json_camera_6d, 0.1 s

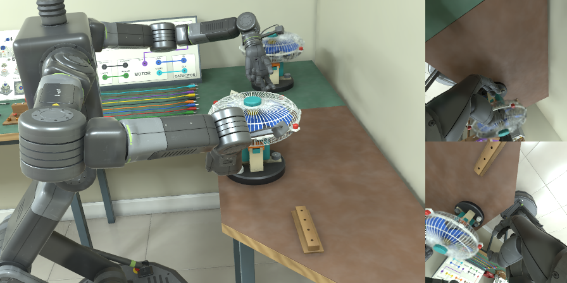R 30 7 1029, -12 -35 93, 8 93 36, 36, tips 14 21 124, 24 73 125, 6 73 125, -10 40 65, -21 39 59. L 178 -194 1384, 20 55 -81, -5 -82 -57, 37, tips 15 -21 124, 24 -73 126, 6 -73 125, -10 -40 66, -21 -39 59. Camera 688, -7 -88 -47
{"right": {"position": [0.030, 0.007, 1.029], "rotation": [0.989, -0.118, 0.084, 0.079, 0.928, 0.364], "gripper": 0.036, "thumb": [0.014, 0.021, 0.124], "index": [0.024, 0.073, 0.125], "middle": [0.006, 0.073, 0.125], "ring": [-0.010, 0.040, 0.065], "little": [-0.021, 0.039, 0.059]}, "left": {"position": [0.178, -0.194, 1.384], "rotation": [0.977, -0.159, 0.140, -0.052, -0.821, -0.568], "gripper": 0.037, "thumb": [0.015, -0.021, 0.124], "index": [0.024, -0.073, 0.126], "middle": [0.006, -0.073, 0.125], "ring": [-0.010, -0.040, 0.066], "little": [-0.021, -0.039, 0.059]}}

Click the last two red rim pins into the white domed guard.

{"right": {"position": [0.032, 0.011, 1.026], "rotation": [0.987, -0.125, 0.100, 0.080, 0.927, 0.365], "gripper": 0.036, "thumb": [0.015, 0.022, 0.125], "index": [0.024, 0.073, 0.125], "middle": [0.006, 0.073, 0.126], "ring": [-0.010, 0.040, 0.066], "little": [-0.021, 0.039, 0.059]}, "left": {"position": [0.177, -0.194, 1.389], "rotation": [0.974, -0.166, 0.153, -0.052, -0.824, -0.565], "gripper": 0.038, "thumb": [0.015, -0.021, 0.124], "index": [0.024, -0.073, 0.126], "middle": [0.006, -0.073, 0.125], "ring": [-0.010, -0.041, 0.065], "little": [-0.021, -0.039, 0.059]}}
